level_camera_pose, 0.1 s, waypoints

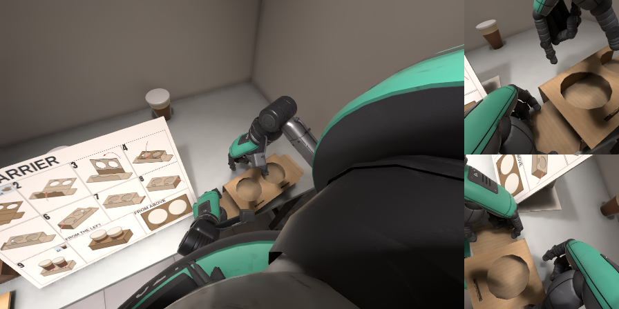R 63 494 278, 32 94 -12, -89 34 31, 58, tips 15 -2 125, 15 99 126, 6 44 74, -10 40 66, -21 39 59. L -6 570 189, 35 92 16, 38 1 -93, 46, tips 13 -5 123, 13 -89 124, 6 -43 75, -10 -40 66, -21 -39 60. Base. Head -36 54. Camera 593, 2 83 55, 100 -3 0
R516623320532594488411534531058t500500500i500500500m500500500r500500500l500500500 L499642297535592516538501407046t500500500i500500500m500500500r500500500l500500500 B500500500 E500500

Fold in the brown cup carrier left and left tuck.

R517620319528595491406530519049t500506498i500490497r500501499l500499500 L498642297531594513528504404035t502491488i502510485 E500499
